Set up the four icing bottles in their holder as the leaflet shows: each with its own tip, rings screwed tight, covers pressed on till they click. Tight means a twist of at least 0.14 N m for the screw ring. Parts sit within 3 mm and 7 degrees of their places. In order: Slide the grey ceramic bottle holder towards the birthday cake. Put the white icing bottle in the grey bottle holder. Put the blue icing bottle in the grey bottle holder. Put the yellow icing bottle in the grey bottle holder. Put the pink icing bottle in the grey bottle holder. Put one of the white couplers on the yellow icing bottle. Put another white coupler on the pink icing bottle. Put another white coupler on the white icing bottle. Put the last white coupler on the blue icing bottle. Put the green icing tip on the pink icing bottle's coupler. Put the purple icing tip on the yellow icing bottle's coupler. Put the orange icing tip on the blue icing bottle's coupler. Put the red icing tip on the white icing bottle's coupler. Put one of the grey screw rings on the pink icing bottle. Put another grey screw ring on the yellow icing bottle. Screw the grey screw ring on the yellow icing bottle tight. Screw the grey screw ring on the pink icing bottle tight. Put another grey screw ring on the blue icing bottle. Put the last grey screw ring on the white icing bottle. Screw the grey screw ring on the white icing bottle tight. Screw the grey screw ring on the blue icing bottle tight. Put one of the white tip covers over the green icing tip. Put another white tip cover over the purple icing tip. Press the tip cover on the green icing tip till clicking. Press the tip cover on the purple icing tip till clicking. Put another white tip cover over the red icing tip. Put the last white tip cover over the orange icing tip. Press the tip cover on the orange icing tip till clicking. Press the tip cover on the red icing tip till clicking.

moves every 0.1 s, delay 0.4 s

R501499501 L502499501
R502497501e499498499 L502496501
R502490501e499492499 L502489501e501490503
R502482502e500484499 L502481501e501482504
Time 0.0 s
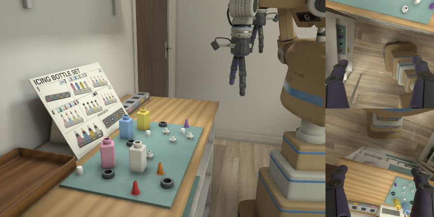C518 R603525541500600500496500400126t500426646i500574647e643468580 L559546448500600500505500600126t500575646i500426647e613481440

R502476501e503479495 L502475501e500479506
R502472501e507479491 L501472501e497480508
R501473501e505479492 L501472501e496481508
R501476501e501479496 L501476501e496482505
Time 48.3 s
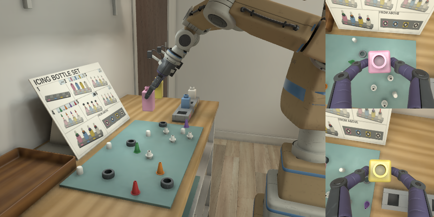C518 R501561534446584510519500598036t500474645i500526646e590492546 L492561491447584510518500598036t500526646i500474646e547489435

B485449485
B487457487
B490466489
B492475492
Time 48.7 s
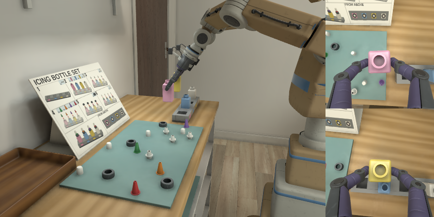C518 R522561562447584513524501597036t500474645i500526646e611492568 L511561520447584513524500597036t500526646i500474646e562489460

B495484495
hold
hold
hold
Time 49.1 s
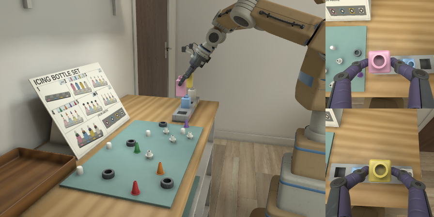C518 R536561580447584514527501596036t500474645i500526646e625492581 L524561537448584515527500596036t500526646i500474646e572489475

hold
R503498501500500500500 L503497500
R503498500
hold
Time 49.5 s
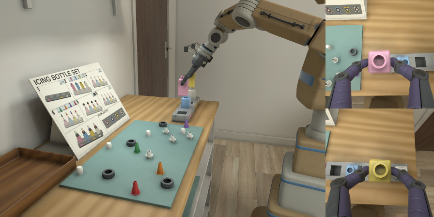C518 R537561580447584515528500596036t500474645i500526646e626492583 L524562538448584515527500596036t500526646i500474646e574489477

hold
hold
hold
R500509498 L501509498
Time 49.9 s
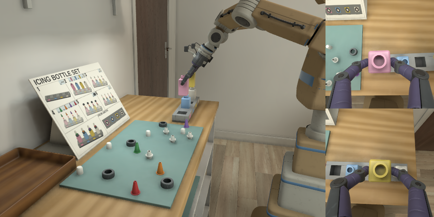C518 R537561580447584515528500596036t500474645i500526646e626492583 L525561538448584515527500596036t500526646i500474646e574489477

R499520496 L499520496
R498527496 L498527496
R498529497501501500500 L499529496
R500525498 L501525497
R502518499 L502518498
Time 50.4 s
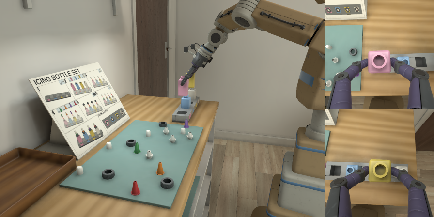C518 R536565580447584515527500596036t500474645i500526646e625495582 L524564538448584515527500596036t500526646i500474646e572491477

R502513500 L502513500
R502510500 L502509500
L501505499
R502500499
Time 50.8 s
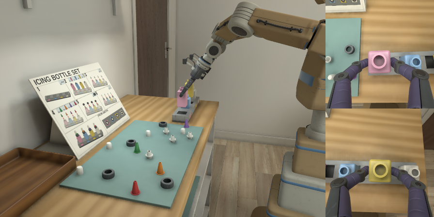C518 R535576579448584516528500596036t500474645i500526646e623502581 L523576537448584515527500596036t500526646i500474646e570498477

hold
hold
hold
hold
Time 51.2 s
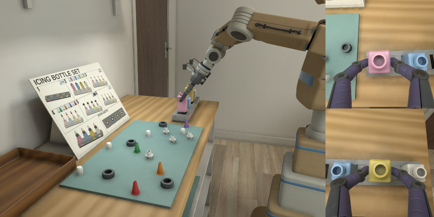C518 R535580579448584516528500596036t500474645i500526646e623504581 L523581537448584515527500596036t500526646i500474646e570500478

hold
L502498500
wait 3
R503500500 L502500498
R503502500500499500500 L502502498
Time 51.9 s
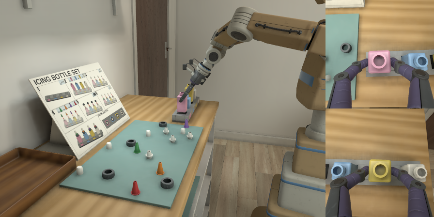C518 R535581579448584516528500596036t500474645i500526646e623504581 L523580537448584515527500596036t500526646i500474646e570500478

R503505500 L501505499
R502508500 L501508499
R502511500 L502510499
R502512499 L502512499
R502509499 L501510499
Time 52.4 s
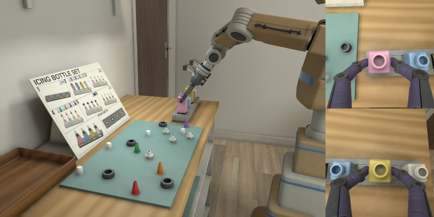C518 R535582579448584515527500596036t500474645i500526646e623505581 L524582537448584515527500596036t500526646i500474646e570501478

R502506500 L501506499
L502502499
hold
hold
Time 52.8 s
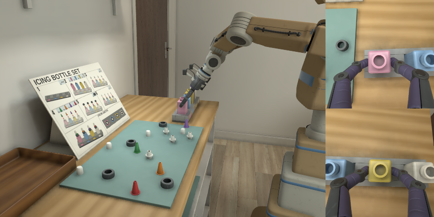C518 R535588579448584515527500596036t500474645i500526646e622509581 L523588537448584515527500596036t500526646i500474646e570504479

L501498499
R502499499t500513496i500480493 Lt500487496i500520493
R502498499t500505499i500493498 Lt500496499i500507499
Rt500499500i500501500 Lt500501500i500499500
Rt500497500i500503500 L501497499t500503500i500497500
R502496500t500495500i500504500 L501496499t500504500i500495500
R503485500t500488500i500512500 L501486499t500512500i500488500
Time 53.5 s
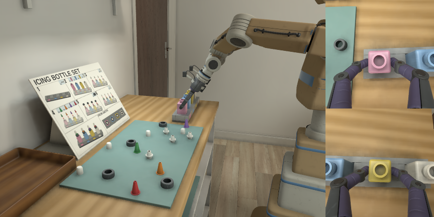C518 R535589579448584515527500596038t500473646i500527646e622510581 L524589537448584515527500596038t500527646i500473646e570505479

R505473499500499500500t500490500i500510500 L500475499500501500500t500510500i500490500
R514465494500494500500t500494500 L492467500500504500500i500494500
R523462489500488500500i500502500 L483462500500507500500
R529462487499484500500 L476461501500509501500
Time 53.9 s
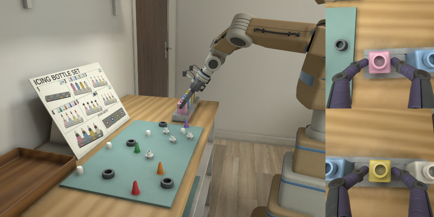C518 R535586579447584515527500596049t500466646i500533646e623508581 L523586537448584515527500596050t500533646i500467647e570503478

R530465486499483499500 L474464501500510501500
R527471487500485499500 L477469500500509500500
R521478489500489499500 L482476499500507500500
R513487493499493499500 L490485499
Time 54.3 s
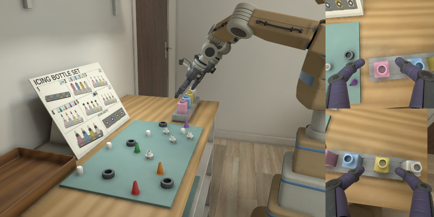C518 R543571574445583507512500599062t500461646i500539646e629494592 L516571537449584520536500593062t500540646i500461647e569495474

R505496498
hold
hold
hold
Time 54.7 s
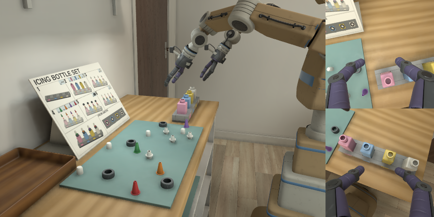C518 R552561570445583497495500600062t500461646i500539646e636486598 L508561538451584525546500589062t500540646i500461647e570492474

hold
hold
L502500498
hold
hold
